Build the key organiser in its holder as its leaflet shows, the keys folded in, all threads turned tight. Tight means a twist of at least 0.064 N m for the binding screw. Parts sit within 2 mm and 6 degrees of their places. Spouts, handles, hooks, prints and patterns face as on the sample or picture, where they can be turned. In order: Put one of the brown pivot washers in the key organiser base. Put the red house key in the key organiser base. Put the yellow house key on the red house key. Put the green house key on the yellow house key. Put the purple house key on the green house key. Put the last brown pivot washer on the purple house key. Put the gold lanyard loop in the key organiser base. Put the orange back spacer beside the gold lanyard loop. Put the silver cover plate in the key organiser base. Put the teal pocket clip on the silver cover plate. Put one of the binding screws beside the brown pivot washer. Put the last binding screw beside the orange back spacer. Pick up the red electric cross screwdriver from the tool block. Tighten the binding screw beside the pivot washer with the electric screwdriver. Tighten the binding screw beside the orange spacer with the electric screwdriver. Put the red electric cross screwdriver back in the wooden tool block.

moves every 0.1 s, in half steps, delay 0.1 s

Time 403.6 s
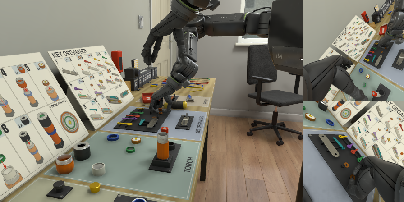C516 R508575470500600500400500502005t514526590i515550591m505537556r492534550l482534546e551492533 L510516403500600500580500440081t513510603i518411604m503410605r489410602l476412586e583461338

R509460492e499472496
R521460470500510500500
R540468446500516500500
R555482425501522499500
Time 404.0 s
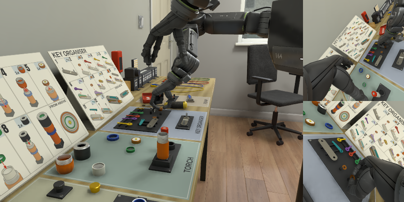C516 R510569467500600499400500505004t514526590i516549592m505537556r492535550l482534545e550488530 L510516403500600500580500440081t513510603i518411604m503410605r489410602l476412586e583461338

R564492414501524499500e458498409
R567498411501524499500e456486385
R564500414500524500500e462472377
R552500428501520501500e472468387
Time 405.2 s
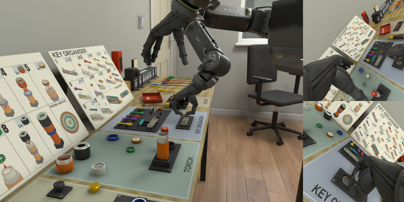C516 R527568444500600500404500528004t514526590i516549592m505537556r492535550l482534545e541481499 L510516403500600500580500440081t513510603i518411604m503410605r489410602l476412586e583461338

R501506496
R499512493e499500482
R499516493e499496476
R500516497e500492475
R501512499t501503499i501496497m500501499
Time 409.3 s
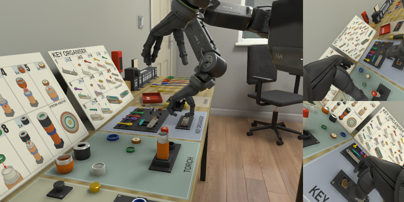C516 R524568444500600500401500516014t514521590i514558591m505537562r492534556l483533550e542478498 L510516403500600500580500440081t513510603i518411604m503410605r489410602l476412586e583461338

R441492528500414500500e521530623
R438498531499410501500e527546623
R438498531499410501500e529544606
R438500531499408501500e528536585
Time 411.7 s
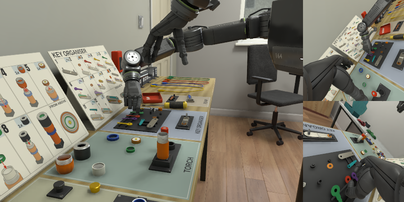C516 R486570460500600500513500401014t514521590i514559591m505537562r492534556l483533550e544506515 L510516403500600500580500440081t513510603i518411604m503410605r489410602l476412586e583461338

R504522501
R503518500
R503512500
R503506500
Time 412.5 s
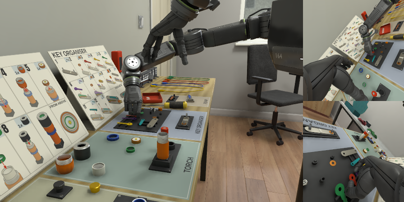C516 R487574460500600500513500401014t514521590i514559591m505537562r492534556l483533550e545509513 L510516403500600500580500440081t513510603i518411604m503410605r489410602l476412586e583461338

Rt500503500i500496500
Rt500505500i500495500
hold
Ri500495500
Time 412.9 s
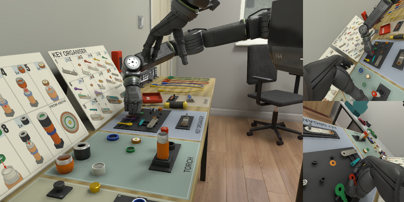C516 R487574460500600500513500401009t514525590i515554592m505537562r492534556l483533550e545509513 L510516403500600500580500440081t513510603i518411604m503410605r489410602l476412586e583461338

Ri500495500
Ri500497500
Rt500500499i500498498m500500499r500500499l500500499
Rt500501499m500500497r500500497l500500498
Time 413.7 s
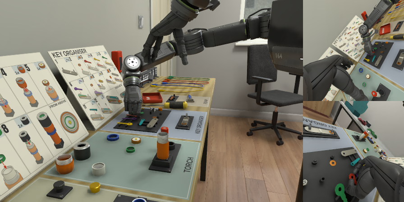C516 R487574460500600500513500401007t514524590i515552591m505537559r492534553l482533548e545509513 L510516403500600500580500440081t513510603i518411604m503410605r489410602l476412586e583461338

Rm500500498r500500498l500500498
Rm500500498l500501498
hold
R503494500r499501499
R504486501
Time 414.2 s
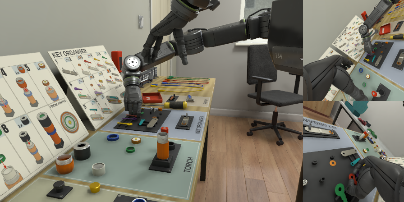C516 R487574460500600500513500401007t514524591i515552592m506537556r492534551l482534545e545509513 L510516403500600500580500440081t513510603i518411604m503410605r489410602l476412586e583461338

R506470500500504500500
R511456497500508500500e500470523
R525456492500524500500
R545466483500546500500
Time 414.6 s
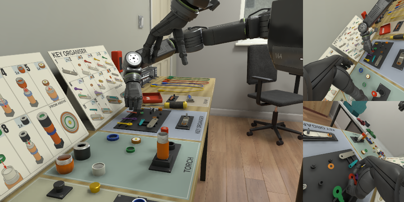C516 R488569459500600500508500400007t515524591i515552592m506537555r491535550l482534545e545505518 L510516403500600500580500440081t513510603i518411604m503410605r489410602l476412586e583461338

R562480475499564499500
R572490470496572499500e525440565
R572494470496570499500
R569498470496566499500
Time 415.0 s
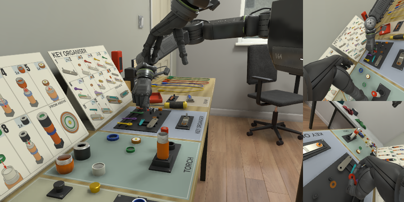C516 R496567456500600501476501403007t515524591i515552592m506537555r491535550l482534545e548498527 L510516403500600500580500440081t513510603i518411604m503410605r489410602l476412586e583461338

R567498473496562499500e500420494
R568500475494560497500e501462499
R568500475494560497500
R567500473496566499500
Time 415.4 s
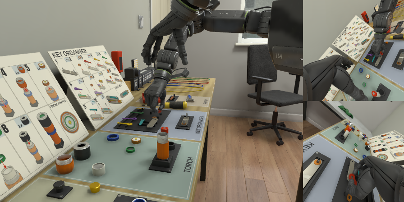C516 R507567452501600500445500417007t515524591i515552592m506537555r491535550l482534545e549486529 L510516403500600500580500440081t513510603i518411604m503410605r489410602l476412586e583461338

R565498472497572500500
R565496469496574501500
R568496469496574501500e486546472
R559496472496566501500e480530460
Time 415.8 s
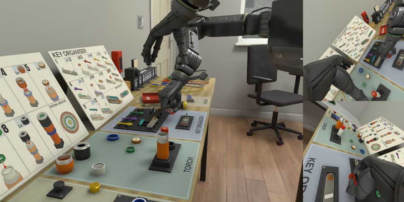C516 R518567447501600498417499444007t515524591i515552592m506537555r491535550l482534545e550494531 L510516403500600500580500440081t513510603i518411604m503410605r489410602l476412586e582461338

R550498479499554501500e477514455
R535498485499538501500
R525500492500526500500
R517500494500516500500
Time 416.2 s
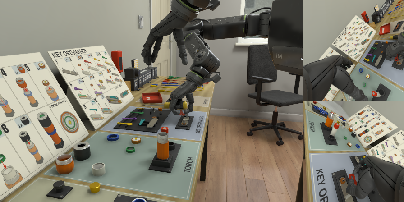C516 R526567444499600496405498470007t515524591i515552592m506537555r491535550l482534545e547498525 L510516403500600500580500440081t513510603i518411604m503410605r489410602l476412586e582461338

hold
hold
hold
Rt501504498i500497499
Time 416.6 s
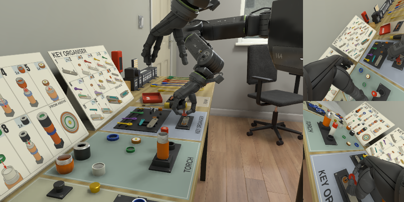C516 R527567443499600496403498475007t515524591i515552592m506537555r491535550l482534545e546499523 L510516403500600500580500440081t513510603i518411604m503410605r489410602l476412586e582461338

hold
R501500501499504499500
R503508497493516496500
R503514494490526493500e494510483
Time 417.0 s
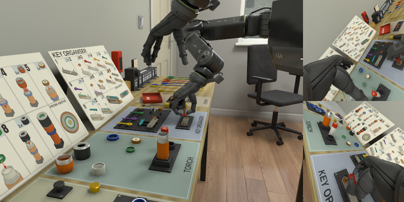C516 R527567443499600496403498476007t515525590i515552592m506537555r491535550l482534545e546499523 L510516403500600500580500440081t513510603i518411604m503410605r489410602l476412586e582461338

R503518494492522494500e493504482
R501516496e492492480
R501512499
R501510501500502500500
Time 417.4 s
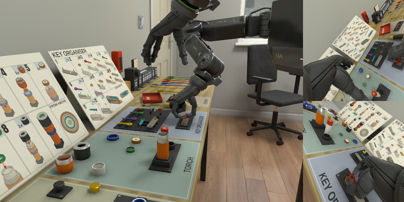C516 R527570442502600492401501487007t515525590i515552592m506537555r491535550l482534545e545500520 L510516403500600500580500440081t513510603i518411604m503410605r489410602l476412586e582461338

R500508503
R500506503
R501506501
R503508500
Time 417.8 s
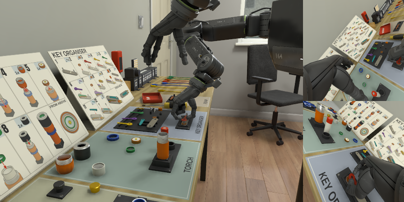C516 R527572442502600492401501488007t515525590i515552592m506537555r491535550l482534545e545500520 L510516403500600500580500440081t513510603i518411604m503410605r489410602l476412586e583461338

R503508500
R503508500
R501508501
R501508501
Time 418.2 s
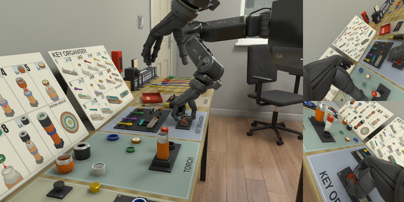C516 R527573442502600492401501488007t515525590i515552592m506537555r491535550l482534545e545501519 L510516403500600500580500440081t513510603i518411604m503410605r489410602l476412586e583461338

R501508501
R503508500
hold
hold
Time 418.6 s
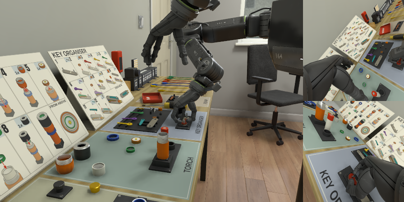C516 R527575442502600492401501488007t515525590i515552592m506537555r491535550l482534545e545502519 L510516403500600500580500440081t513510603i518411604m503410605r489410602l476412586e583461338

hold
hold
Rt500503499
Rt500501500i500499500
Rt500499500i500501500
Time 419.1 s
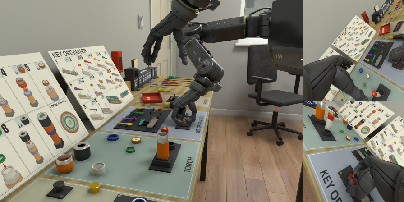C516 R527575442502600492401501488007t515525590i515552592m506537555r491535550l482534545e545502519 L510516403500600500580500440081t513510603i518411604m503410605r489410602l476412586e582461338

hold
Rt500498500i500503500
Rt500497500i500503500
R500498500i499504500m500500502r500500501l500500501
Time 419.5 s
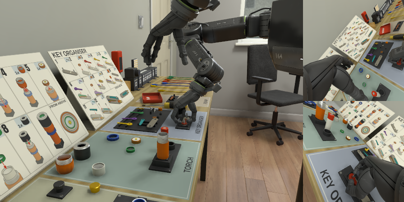C516 R527575442502600492401501488010t515523590i515554592m506537555r491535550l482534545e545502519 L510516403500600500580500440081t513510603i518411604m503410605r489410602l476412586e582461338

Rt499499500m500500504r500500502
Rm500500505
Rm500500504r500500502l500500501
Rm500500503l500500501
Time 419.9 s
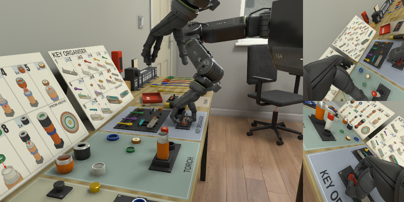C516 R527575442502600492401501488013t514522590i514557592m506537560r491535552l482534546e545502519 L510516403500600500580500440081t513510603i518411604m503410605r489410602l476412586e583461338

Rr500500502l500500501
Rl500500501
Rr500500502l500500501
Rl500500501
R501494501t500499500i500501500
R501480501l501500501
R496466501500496500500r500499501
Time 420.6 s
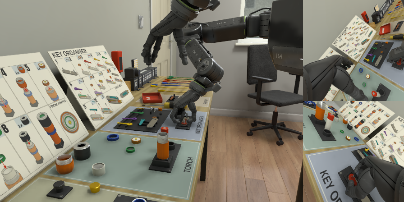C516 R527575442502600492401501488013t514521590i514557592m506537562r491534555l481534548e545502519 L510516403500600500580500440081t513510603i518411604m503410605r489410602l476412586e583461338

R483454500501486501500
R459456498501468501500l500499501e504456518
R429470497503446503500e506452520
R402484496503428503500e503452511 Le497500503
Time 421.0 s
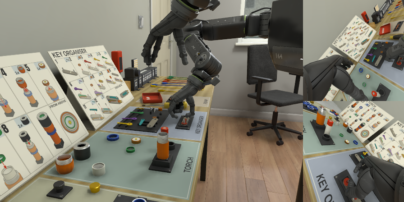C516 R524569442502600493402500481014t514521590i514558592m506537562r491534556l482534549e546498521 L510516403500600500580500440081t513510603i518411604m503410605r489410602l476412586e583461338

R388494496504416504500e499452496
R387496497503416506500e490446470
R395496497501422504500e485448450
R401492497500432506500e486478455
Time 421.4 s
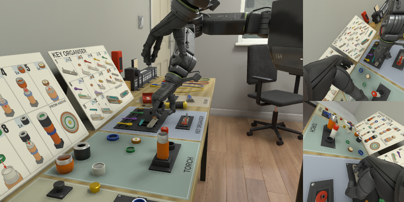C516 R506568441504600498422502437014t514521590i514558592m506537562r491533556l482533550e545487519 L510516403500600500580500440081t513510603i518411604m503410605r489410602l476412586e583461338

R402490496500436508500e487536467
R401490494500434508500e492594475
R409496497500434506500e492612460
R428504498500442503500e492594443
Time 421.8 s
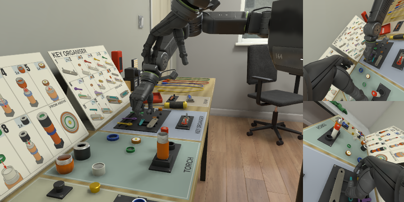C516 R492567441502600500446501416014t514521590i514558592m506537562r491533556l482533550e543491515 L510516403500600500580500440081t513510603i518411604m503410605r489410602l476412586e583461338

R451508498497456503500
R473514499499474504500
R489514500500486503500
R499512501
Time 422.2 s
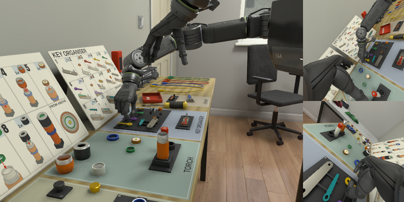C516 R481568440501600500471500404014t514521590i514558592m506537562r491533556l482533550e542504507 L510516403500600500580500440081t513510603i518411604m503410605r489410602l476412586e583461338

hold
hold
hold
hold
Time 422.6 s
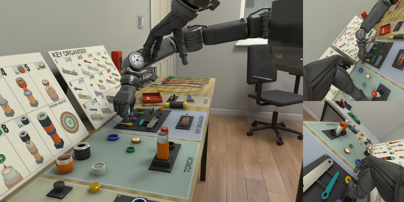C516 R481570440500600500473500404014t514521590i514558592m506537562r491533556l482533550e542505506 L510516403500600500580500440081t513510603i518411604m503410605r489410602l476412586e583461338

R503506500499502501500
R503514500499504501500
R504520501
R504520501500504500500
R503518503
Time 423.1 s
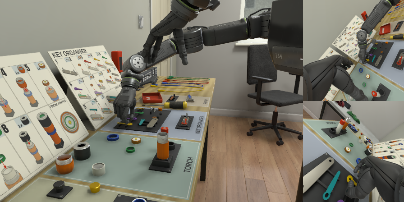C516 R481572440500600500471500404014t514521590i514558592m506537562r491533556l482533550e542507506 L510516403500600500580500440081t513510603i518411604m503410605r489410602l476412586e583461338

R503514500
hold
R503502500
hold
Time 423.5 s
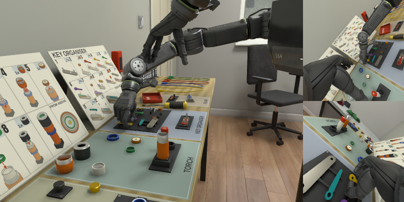C516 R481574440500600500471500404014t514521590i514558592m506537562r491533556l482533550e543508505 L510516403500600500580500440081t513510603i518411604m503410605r489410602l476412586e583461338

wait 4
R504498501
hold
hold
hold
Rt501505500i501495500
hold
Rt500504500i500495500
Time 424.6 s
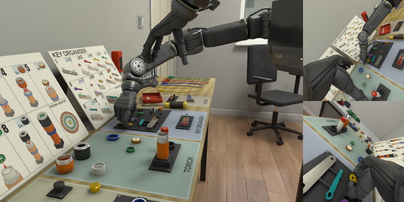C516 R481574440500600500471500404011t514523590i515556592m506537562r491533556l482533550e543508505 L510516403500600500580500440081t513510603i518411604m503410605r489410602l476412586e583461338

Rt500502500i500495500
Ri501495500
Rt500499499i501498498l501500500
Rt500501498i501497497m500500498r500500498l501500499
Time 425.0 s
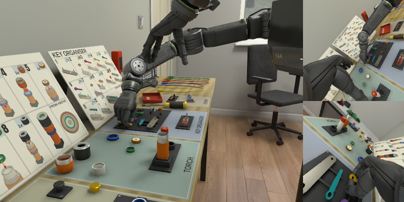C516 R481574440500600500471500404008t515524591i515552593m506537562r491533556l482533550e543508505 L510516403500600500580500440081t513510603i518411604m503410605r489410602l476412586e583461338

Rt500502498i500498498m500500497l501500498
Rt500505498i500496499r500500497
Rt500504499m500500497l500500498
Rm500500497r500500498l500500498
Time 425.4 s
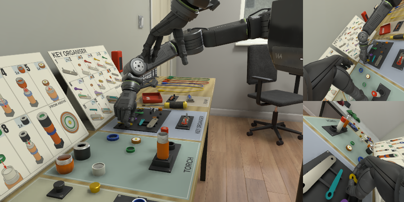C516 R481574440500600500471500404008t515524590i515552592m506537559r491533553l482533548e543508505 L510516403500600500580500440081t513510603i518411604m503410605r489410602l476412586e583461338

Rr500500498
Rt500502499i500496499r500501498l500501499
hold
R501496501
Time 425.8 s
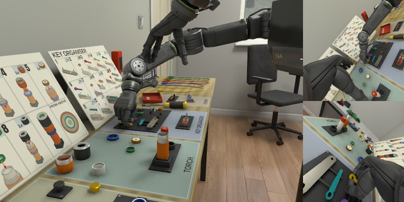C516 R481574440500600500471500404008t515524591i515552592m506537557r492534551l482534546e543508505 L510516403500600500580500440081t513510603i518411604m503410605r489410602l476412586e583461338

R501490501i501497498
R503482500
R507466501500504500500
R514456503500510500500
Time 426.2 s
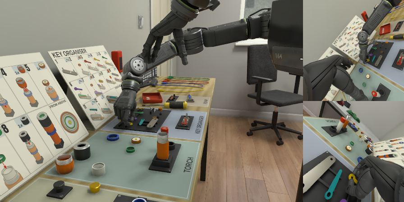C516 R481573440500600500471500404007t515524591i515552592m506537556r492534551l482534546e543508506 L510516403500600500580500440081t513510603i518411604m503410605r489410602l476412586e583461338

R534458503500530500500e501436544
R557468503500550500500e504414552
R575482504499562499500e506392540
R583494507497566497500e507408527
